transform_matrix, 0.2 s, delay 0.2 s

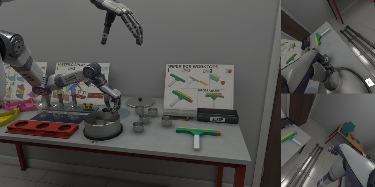R 582 113 508, 0 0 -100, 100 0 0, 96, tips 15 -12 123, 21 106 124, 4 106 125, -13 107 122, -28 104 102. L 427 412 132, -6 0 -100, -100 -2 6, 0, tips 15 -39 124, 24 -50 125, 7 -52 125, -10 -42 57, -22 -41 51. Base. Camera 788 -594 583, -20 92 -33, 98 20 -4
right matrix: 0.000 1.000 -0.001 0.582 1.000 0.000 0.001 0.113 0.001 -0.001 -1.000 0.508; gripper: 0.096; thumb: 0.015 -0.012 0.123; index: 0.021 0.106 0.124; middle: 0.004 0.106 0.125; ring: -0.013 0.107 0.122; little: -0.028 0.104 0.102
left matrix: 0.020 -0.998 -0.062 0.427 -1.000 -0.020 0.001 0.412 -0.002 0.062 -0.998 0.132; gripper: 0.000; thumb: 0.015 -0.039 0.124; index: 0.024 -0.050 0.125; middle: 0.007 -0.052 0.125; ring: -0.010 -0.042 0.057; little: -0.022 -0.041 0.051
base: 0.000 0.000 0.000

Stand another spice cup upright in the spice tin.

right matrix: 0.000 1.000 0.000 0.582 1.000 0.000 -0.001 0.113 -0.001 0.000 -1.000 0.508
left matrix: 0.060 -0.995 -0.075 0.339 -0.998 -0.060 -0.002 0.439 -0.002 0.075 -0.997 0.129; thumb: 0.017 -0.052 0.120; index: 0.022 -0.043 0.122; middle: 0.006 -0.047 0.123; ring: -0.011 -0.042 0.057; little: -0.022 -0.042 0.051
